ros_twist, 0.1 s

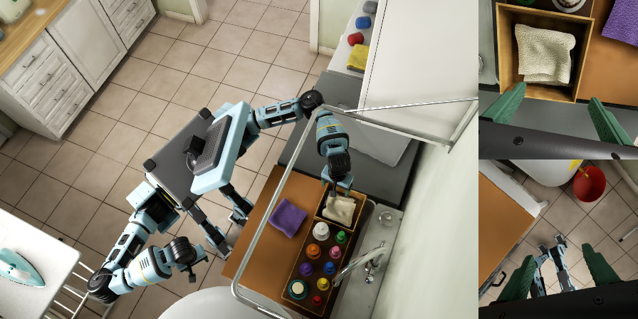R 341 -281 166, 1 0 -100, -31 -95 -1, 66. L 550 307 172, 1 0 -100, -98 -21 -1, 89. Base. Camera 862 -259 1596, -43 25 -87, 71 68 -16

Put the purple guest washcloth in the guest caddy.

right_twist: {linear: {x: 0.000, y: 0.000, z: 0.000}, angular: {x: 0.00, y: 0.00, z: 0.00}}
right_gripper: {position: 0.066}
left_twist: {linear: {x: -0.007, y: -0.007, z: 0.000}, angular: {x: 0.00, y: 0.00, z: 0.09}}
left_gripper: {position: 0.089}
cmd_vel: {linear: {x: 0.000, y: 0.000}, angular: {z: 0.00}}
